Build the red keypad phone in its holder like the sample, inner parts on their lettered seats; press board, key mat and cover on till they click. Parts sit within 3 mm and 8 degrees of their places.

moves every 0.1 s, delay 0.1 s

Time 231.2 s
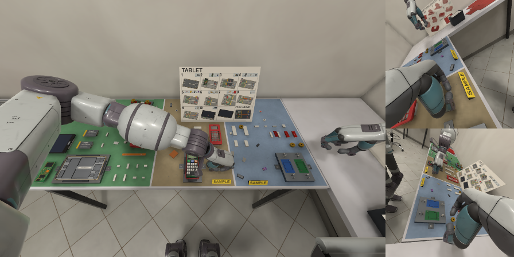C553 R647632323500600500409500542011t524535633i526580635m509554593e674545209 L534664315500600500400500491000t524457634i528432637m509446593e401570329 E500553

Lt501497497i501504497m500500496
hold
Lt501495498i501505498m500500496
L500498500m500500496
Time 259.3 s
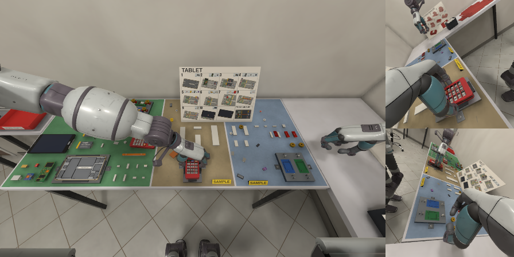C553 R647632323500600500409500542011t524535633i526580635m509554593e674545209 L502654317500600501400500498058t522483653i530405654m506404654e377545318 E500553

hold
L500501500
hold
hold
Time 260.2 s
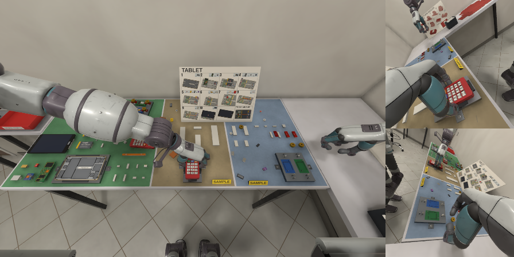C553 R647632323500600500409500542011t524535633i526580635m509554593e674545209 L503656318500600501400500498060t522484653i530405654m506404654e377546318 E500553

L500500500t500501500i500498500m500498500
L500498500m500498500
L500492500t500505500i500495500m500493500
L500487500500497500500t500507500i500491500m500491500
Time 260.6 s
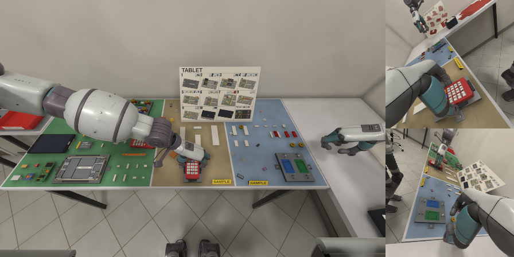C553 R647632323500600500409500542011t524535633i526580635m509554593e674545209 L503655318500600501400500498062t522485653i530403654m506402654e377546318 E500553

L500489499500487500500t500509500i500488500m500489500
L500495499500475500500t500510500i500488500m500489500
L499499500500467500500t500508500i500491500m500491500e481554473
L500499501500461500500
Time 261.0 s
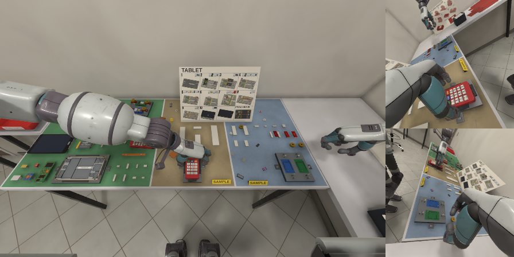C553 R647632323500600500409500543011t524535633i526580635m509554593e674545209 L503651318499600500403499474088t522496654i530388655m506388654e369559310 E500553

L501499501501458500500
L502501501501457500500e509551489
L502501501502458499500
L502501501502458500500e527544502
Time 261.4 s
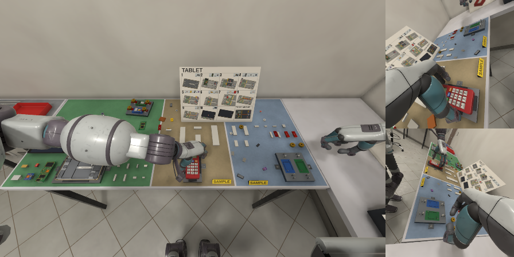C553 R647632323500600500409500542011t524535633i526580635m509554593e674545209 L503651319499600499434499425094t521500653i530386655m506385654e372580305 E500553

L501501500501459500500
L502500501501460500500e539541508
L502501500501467501500
L502501499501478502500
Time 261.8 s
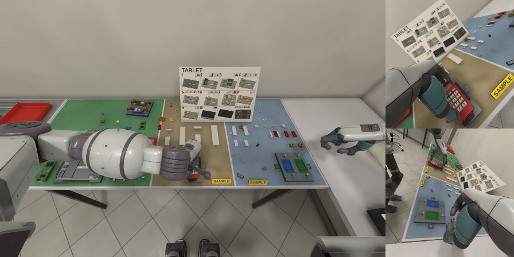C553 R647632324500600500409500542011t524535633i526580635m509554593e674546210 L503652319501600499480499402094t521500653i530385655m506385654e382593306 E500553

L501500500501488501500
L500501499
L499501499500499501500
hold
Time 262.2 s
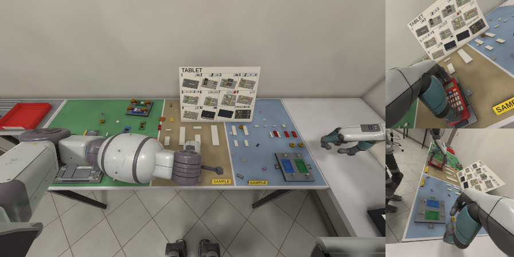C553 R647632323500600500409500542011t524535633i526580635m509554593e674546210 L503652319501600500502500400094t521500653i530385655m506385654e388600307 E500553

hold
L501500500
hold
hold
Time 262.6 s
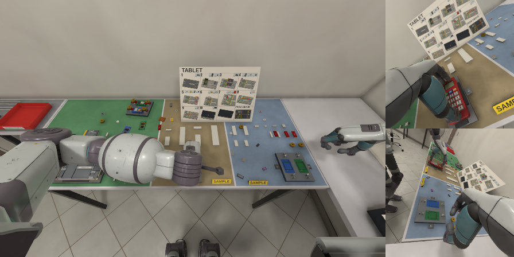C553 R647632323500600500409500542011t524535633i526580635m509554593e674546210 L503652319500600500502500400094t521500653i530385655m506385654e389600307 E500553

hold
L500502500
L501504501
hold
hold
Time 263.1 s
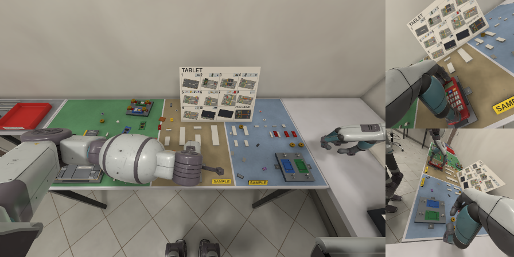C553 R647632323500600500409500542011t524535633i526580635m509554593e674546210 L504653319500600500502500400094t522500653i530385655m506385654e389600307 E500553

hold
L500502500
L500505500
L500507500
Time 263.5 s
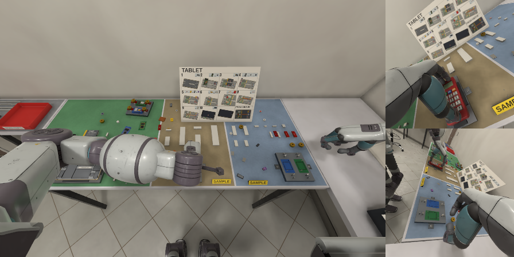C553 R647632323500600500409500542011t524535633i526580635m509554593e674546210 L504653319500600500502500400094t521500653i530385655m506385654e389600307 E500553

L500508500t500499500
L499510500
L499512500
L499512500t500498500i500499500m501499502
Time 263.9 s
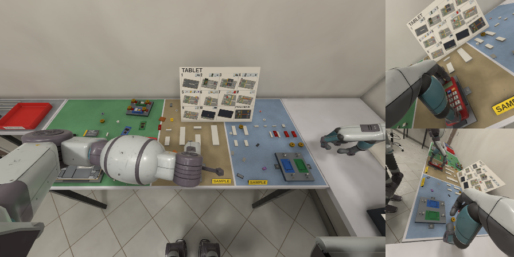C553 R647632324500600500409500542011t524535633i526580635m509554593e674546210 L504654320500600501502501400095t521501653i530386655m505385653e389601307 E500553

hold
Lt500497500
hold
hold
L500499500t501496501
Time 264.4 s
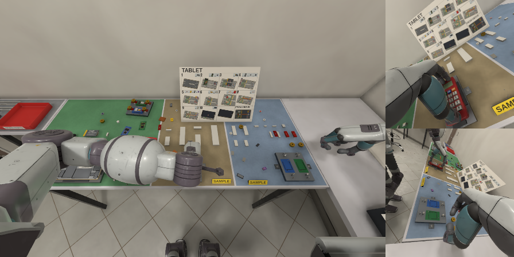C553 R647632324500600500409500542011t524535633i526580635m509554593e674546210 L504654320500600501502501400096t521501653i530385655m506385654e389601307 E500553

L499496500t501495501m500499502
L497490502t500498500
L492483505500502500500t500501500
L479478513500506500500m500501499e470470496
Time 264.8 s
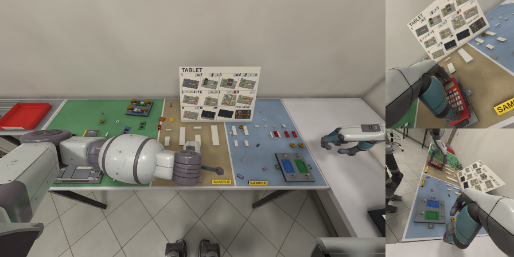C553 R647632323500600500409500542011t524535633i526580635m509554593e674545209 L503651319500600500502500400092t522497653i530385655m506384656e389601306 E500553

L463479523500510500500t500502500e449456486
L451482530500512499500e435449473
L445485531499513499500e433449461
L441484525499515499500e434448450
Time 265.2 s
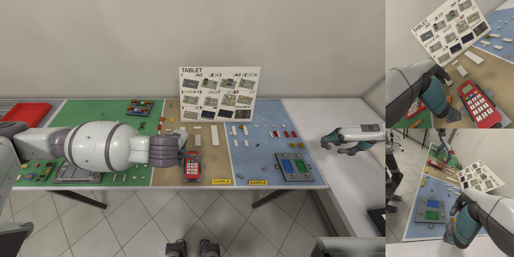C553 R647632323500600500409500542011t524535633i526580635m509554593e674545209 L484642330499600500485500401094t522499653i530385655m506385655e364580297 E500553

L439483515500515500500e438448441
L438485500500515500500
L440485490500514499500
L443487483499513499500
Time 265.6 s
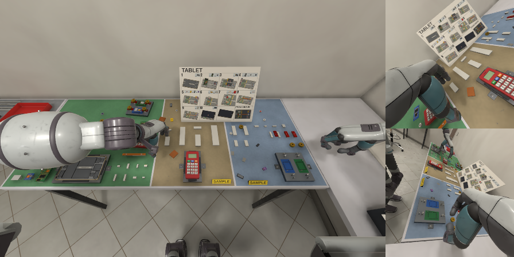C553 R647632324500600500409500543011t524535633i526580635m509554593e674546210 L459636333499600500464500407094t522499653i530385655m506385655e341561271 E500553

L448488480500512499500
L460491483500510500500
L472495487499507500500
L483497493499504500500
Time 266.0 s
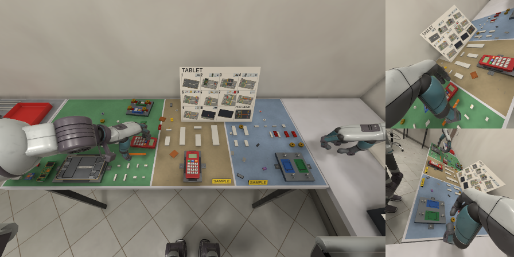C553 R647632324500600500409500543011t524535633i526580635m509554593e675546210 L442632326500600501450501413094t522499653i530385655m506385655e332549247 E500553

L489498496499502500500
L494499498
L495499498
L497500499500501500500
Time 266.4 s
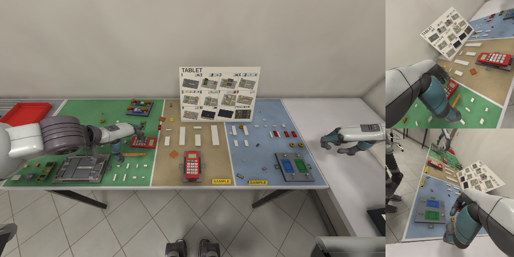C553 R647632324500600500409500543011t524535633i526580635m509554593e674546210 L439631324500600500449500414094t522499653i530385655m506385655e331547241 E500553

hold
hold
hold
hold
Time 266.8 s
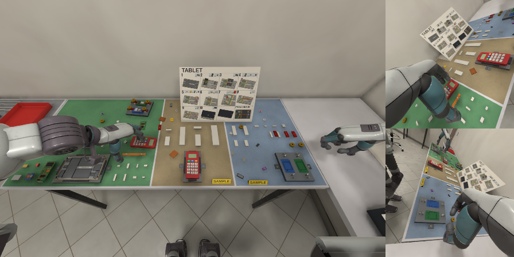C553 R647632324500600500409500542011t524535633i526580635m509554593e674546210 L438631324500600500448500415094t522499653i530385655m506385655e331546241 E500553

hold
hold
hold
hold
